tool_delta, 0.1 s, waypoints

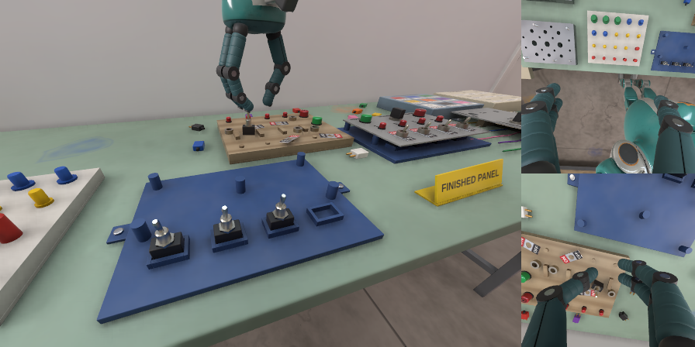R -7 63 324, 0 100 2, -83 1 -55, 28, tips 0 -23 145, 12 22 147, -12 22 147. L -360 -210 4, 0 100 0, 95 0 30, 126, tips 0 75 145, 12 -74 147, -12 -74 147. Base. Head -18 33. Camera 181, 0 55 84, 100 0 0

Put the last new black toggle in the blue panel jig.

R451476501500501435499t500500500i500500500m500499500 L499500499500500500500 B500500500 E500499
